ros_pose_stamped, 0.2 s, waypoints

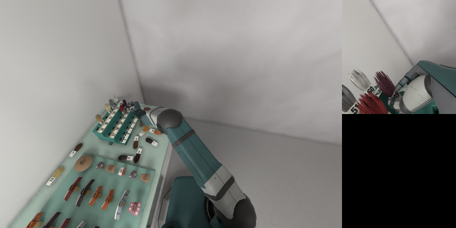R 525 655 89, 0 97 -24, 100 0 0, 10, tips 15 30 124, 15 64 125, 7 45 62. Base. Head 13 50. Camera 15 191 715, 63 15 -77, 23 -97 0
pose: {position: {x: 0.5254, y: 0.6552, z: 0.0891}, orientation: {x: -0.558, y: -0.556, z: -0.436, w: 0.435}}
gripper: {position: 0.0099}
thumb: {thumb_x: 0.0153, thumb_y: 0.0296, thumb_z: 0.1240}
index: {index_x: 0.0152, index_y: 0.0639, index_z: 0.1253}
middle: {middle_x: 0.0068, middle_y: 0.0452, middle_z: 0.0623}
base: {forward: 0.0000, left: 0.0000, turn_left: 0.000}
head: {pan: 0.233, tilt: 0.873}

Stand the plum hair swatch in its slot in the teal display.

pose: {position: {x: 0.5255, y: 0.6554, z: 0.0858}, orientation: {x: -0.558, y: -0.556, z: -0.435, w: 0.436}}
gripper: {position: 0.0000}
thumb: {thumb_x: 0.0160, thumb_y: 0.0379, thumb_z: 0.1217}
index: {index_x: 0.0162, index_y: 0.0553, index_z: 0.1229}
base: {forward: 0.0002, left: 0.0000, turn_left: 0.000}
